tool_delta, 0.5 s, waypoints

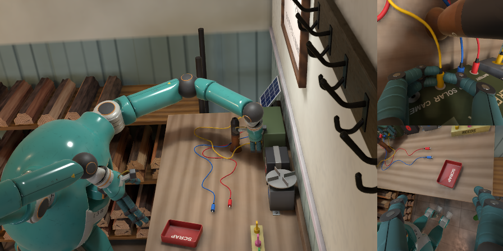R -225 968 1161, 50 81 30, 15 26 -95, 126, tips 0 -75 146, 12 74 147, -12 74 147. L 179 1109 1628, 9 89 45, 11 -46 88, 5, tips 0 13 128, 12 -9 130, -12 -11 130. Base. Camera 1141, -4 52 85, 100 8 0

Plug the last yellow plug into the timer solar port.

R501500501 L488500503500500500495t500488493i500509494m500510494 B500500500
